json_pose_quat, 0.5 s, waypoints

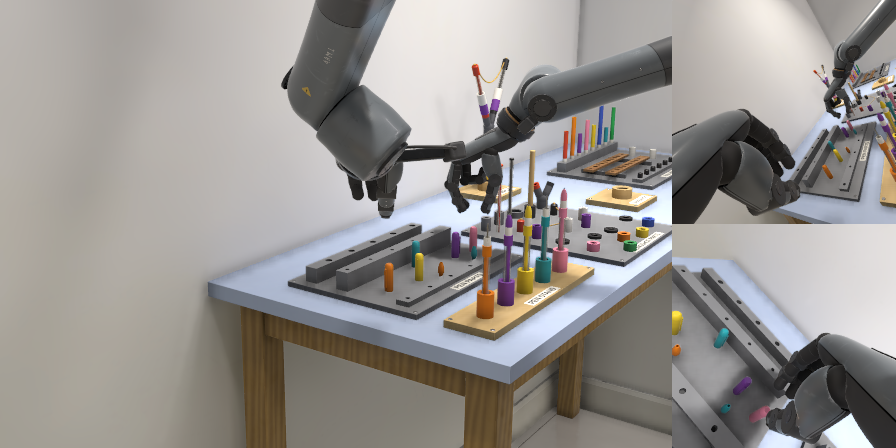R 546 -363 86, 0 0 -100, 99 11 0, 22, tips 17 27 124, 25 66 125, 6 66 125, -13 41 66. L 487 87 207, 17 -48 -86, -50 71 -50, 14, tips 17 -32 124, 25 -62 124, 6 -62 125, -14 -63 121. Camera -12 1062 491, 48 -83 -28, -87 -50 -1
{"right": {"position": [0.546, -0.363, 0.086], "rotation": [0.000, 0.668, 0.744, -0.001], "gripper": 0.022, "thumb": [0.017, 0.027, 0.124], "index": [0.025, 0.066, 0.125], "middle": [0.006, 0.066, 0.125], "ring": [-0.013, 0.041, 0.066]}, "left": {"position": [0.487, 0.087, 0.207], "rotation": [0.012, -0.275, 0.924, -0.265], "gripper": 0.014, "thumb": [0.017, -0.032, 0.124], "index": [0.025, -0.062, 0.124], "middle": [0.006, -0.062, 0.125], "ring": [-0.014, -0.063, 0.121]}}

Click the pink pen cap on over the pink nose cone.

{"right": {"position": [0.546, -0.363, 0.061], "rotation": [0.002, 0.668, 0.744, 0.000], "gripper": 0.021, "thumb": [0.017, 0.030, 0.124], "index": [0.025, 0.064, 0.125], "middle": [0.006, 0.065, 0.125], "ring": [-0.013, 0.040, 0.066]}, "left": {"thumb": [0.017, -0.031, 0.123], "index": [0.025, -0.062, 0.125], "middle": [0.006, -0.063, 0.125], "ring": [-0.014, -0.062, 0.121]}}
